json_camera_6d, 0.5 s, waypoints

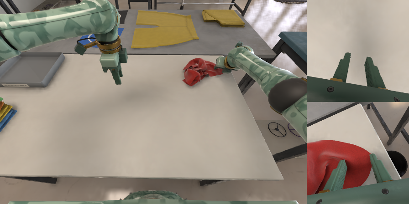R 386 -194 756, 13 -3 99, 98 17 -13, 48. L -131 -92 501, 0 59 81, -2 -81 59, 30. Base. Head 0 54. Camera 516, 0 -59 -81
{"right": {"position": [0.386, -0.194, 0.756], "rotation": [0.168, -0.985, -0.047, 0.977, 0.173, -0.126], "gripper": 0.048}, "left": {"position": [-0.131, -0.092, 0.501], "rotation": [-1.000, 0.012, -0.009, -0.015, -0.806, 0.591], "gripper": 0.030}, "base": [0.000, 0.000, 0.000], "head": [-0.002, 0.942]}

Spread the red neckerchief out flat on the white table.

{"right": {"position": [0.386, -0.187, 0.756], "rotation": [0.195, -0.981, -0.011, 0.973, 0.195, -0.125], "gripper": 0.048}, "left": {"position": [-0.131, -0.092, 0.501], "rotation": [-1.000, 0.015, -0.006, -0.015, -0.805, 0.593], "gripper": 0.030}, "base": [0.000, 0.000, 0.000], "head": [-0.002, 0.941]}
